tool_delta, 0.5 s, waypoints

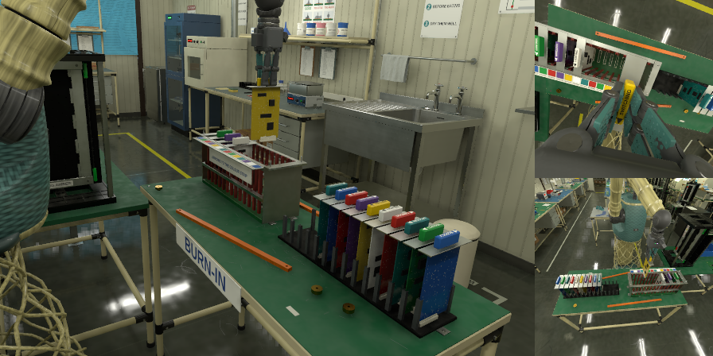R 3 117 1282, 1 100 -1, 54 -1 -84, 12. Base. Camera 538, 1 32 95, 100 -4 0

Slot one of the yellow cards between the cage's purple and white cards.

R508305513501500500488 B500500500
